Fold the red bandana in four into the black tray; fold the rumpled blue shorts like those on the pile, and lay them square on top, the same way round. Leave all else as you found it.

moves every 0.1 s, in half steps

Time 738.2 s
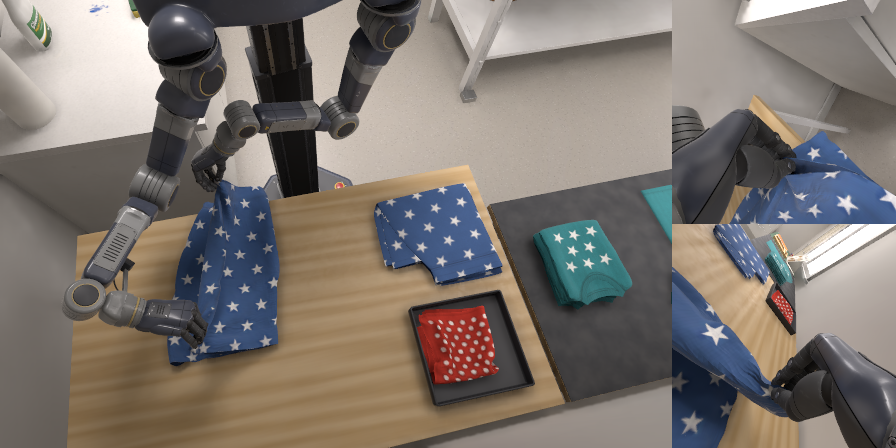C567 R428727286531590470595473516000t516536623i521548625m503546625r488547621l472549609e398707365 L422737386501594465599495488000t516457624i522448626m504452626r487453622l472451610e506723431

R466532495499502497500 L482518499500508500500
R476524498499502497500 L488512500500506500500
R485514498 L495508502500506500500
R493506501 L496504503
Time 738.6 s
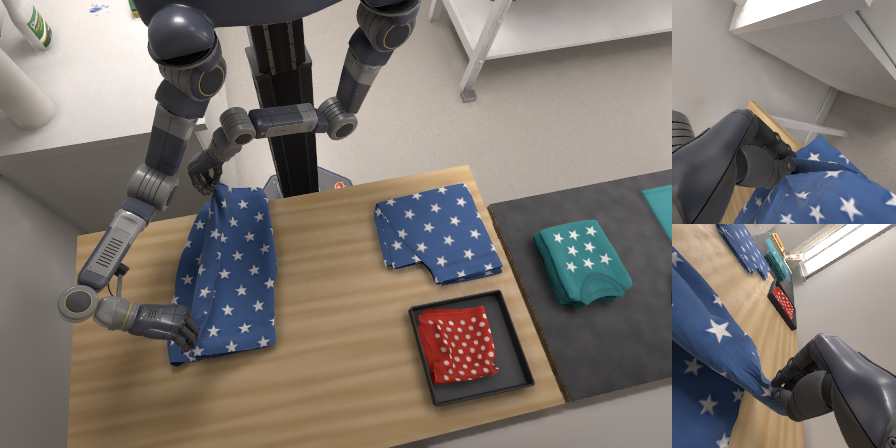C567 R423732285532590469595471515000t516536623i521548625m503546625r488547621l472549609e397707366 L419740385499594466599495484000t516457624i522448626m504452626r487453622l472451610e505723430

hold
hold
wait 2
L503498502
R503496502
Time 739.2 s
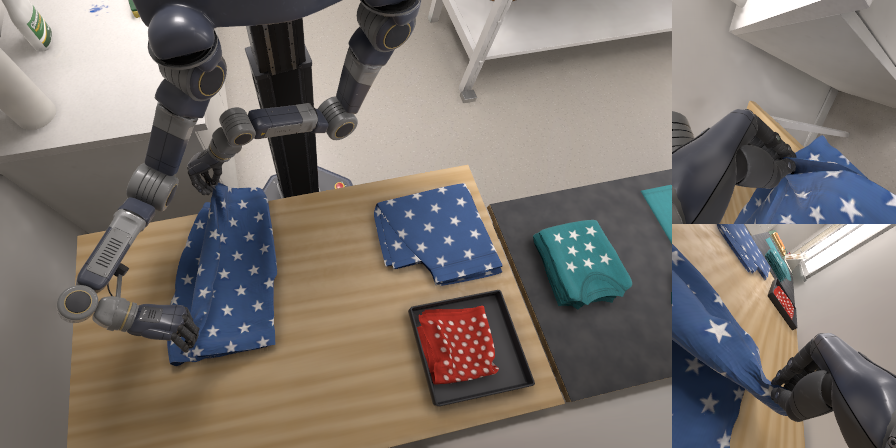C567 R422732285532590469595472515000t516536623i521549625m503546625r488547621l472549609e397707365 L419740385499594465599495484000t516457624i522448626m504452626r487453622l472451610e505723430

L503498502
hold
R503498504
hold
